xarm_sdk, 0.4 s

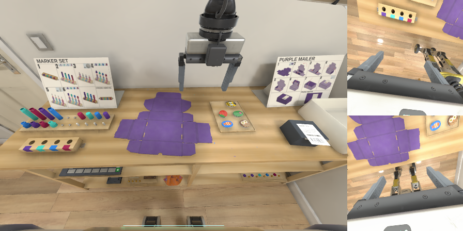R 395 -82 1153, 0 0 -100, 0 -100 0, 110. L 245 511 1197, 0 0 -100, 0 -100 0, 110. Base. Head 0 49. Camera 118 0 1341, 66 0 -75, 0 -100 0
right.set_servo_cartesian([395.4, -82.4, 1153.2, -180.0, -0.1, 0.0])
right.set_gripper_position(850)
left.set_servo_cartesian([245.2, 510.9, 1196.9, 179.9, -0.1, 0.0])
left.set_gripper_position(850)
base.move(0.0, 0.0, 0.0)
head.move(0.0, 48.6)

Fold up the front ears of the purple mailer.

right.set_servo_cartesian([387.8, -94.3, 1101.3, -180.0, -0.1, -0.9])
right.set_gripper_position(541)
left.set_servo_cartesian([253.4, 471.8, 1116.4, 171.7, 0.0, 0.0])
left.set_gripper_position(664)
